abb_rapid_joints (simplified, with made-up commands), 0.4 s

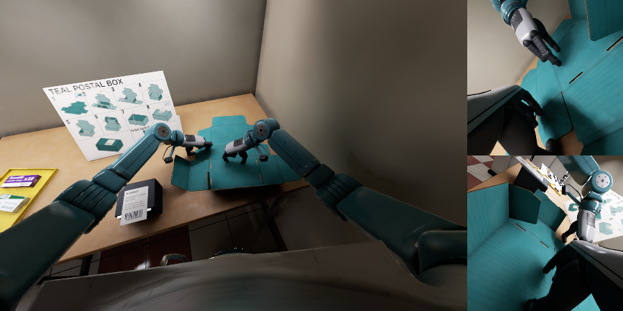R joints 40 14 -39 76 57 -70 -46, 495 -49 857, 2 0 -100, 24 97 0, 33, tips 16 13 124, 15 80 125, 6 43 74. L joints 48 17 -44 56 74 -53 -68, 575 101 840, 20 -6 -98, -25 96 -11, 29, tips 16 -16 107, 16 -76 107, 6 -44 74. Torso joints 369. Base. Head -6 54. Camera 118 -6 1416, 59 -6 -81, -10 -99 0
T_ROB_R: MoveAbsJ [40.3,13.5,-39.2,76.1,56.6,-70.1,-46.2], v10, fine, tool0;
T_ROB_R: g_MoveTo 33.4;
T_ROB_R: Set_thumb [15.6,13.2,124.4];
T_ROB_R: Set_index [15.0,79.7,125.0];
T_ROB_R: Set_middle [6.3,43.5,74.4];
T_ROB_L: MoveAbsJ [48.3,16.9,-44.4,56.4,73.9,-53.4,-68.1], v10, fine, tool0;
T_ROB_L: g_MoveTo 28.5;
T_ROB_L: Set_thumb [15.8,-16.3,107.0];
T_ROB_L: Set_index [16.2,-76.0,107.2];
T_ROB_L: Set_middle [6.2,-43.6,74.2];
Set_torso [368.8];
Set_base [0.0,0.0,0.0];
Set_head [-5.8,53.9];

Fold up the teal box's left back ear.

T_ROB_R: MoveAbsJ [39.2,13.3,-39.6,73.8,56.6,-68.8,-47.7], v40, fine, tool0;
T_ROB_R: g_MoveTo 18.3;
T_ROB_R: Set_thumb [19.6,18.2,124.3];
T_ROB_R: Set_index [16.2,80.5,125.6];
T_ROB_R: Set_middle [6.3,43.5,74.7];
T_ROB_L: MoveAbsJ [48.8,16.9,-44.5,57.8,73.5,-54.0,-66.3], v30, fine, tool0;
T_ROB_L: g_MoveTo 26.2;
T_ROB_L: Set_thumb [16.4,-18.8,105.6];
T_ROB_L: Set_index [16.1,-75.5,107.6];
T_ROB_L: Set_middle [6.2,-43.2,74.2];
Set_torso [367.7];
Set_base [0.0,-0.1,0.0];
